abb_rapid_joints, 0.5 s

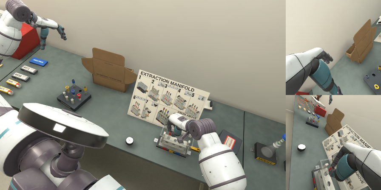R joints 122 69 -78 124 99 -58 -9, 622 -181 150, 3 5 -100, 46 89 6, 1, tips 22 42 153, 24 72 155, 9 56 79. L joints 34 77 46 107 82 -99 8, 548 638 321, 0 0 -100, -100 0 0, 119, tips 21 13 152, 30 -130 154, 6 -130 154. Torso joints 284. Camera 39 -313 1063, 56 33 -76, 61 -78 11
T_ROB_R: MoveAbsJ [121.9,68.7,-77.9,124.3,98.7,-57.8,-8.5], vmax, fine, tool0;
T_ROB_R: g_MoveTo 1.2;
T_ROB_R: Set_thumb [21.6,42.4,153.0];
T_ROB_R: Set_index [24.5,71.8,154.7];
T_ROB_R: Set_middle [8.9,56.1,78.8];
T_ROB_L: MoveAbsJ [34.3,77.1,45.8,107.2,82.2,-99.0,7.8], vmax, fine, tool0;
T_ROB_L: g_MoveTo 119.0;
T_ROB_L: Set_thumb [21.4,13.5,151.9];
T_ROB_L: Set_index [29.9,-129.6,153.6];
T_ROB_L: Set_middle [5.8,-130.1,154.5];
Set_torso [284.3];

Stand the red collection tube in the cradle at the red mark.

T_ROB_R: MoveAbsJ [119.8,68.7,-78.6,124.2,96.8,-55.9,-9.1], vmax, fine, tool0;
T_ROB_R: g_MoveTo 0.0;
T_ROB_R: Set_thumb [25.6,60.3,147.1];
T_ROB_R: Set_index [26.7,55.4,148.9];
T_ROB_R: Set_middle [8.9,56.2,78.9];
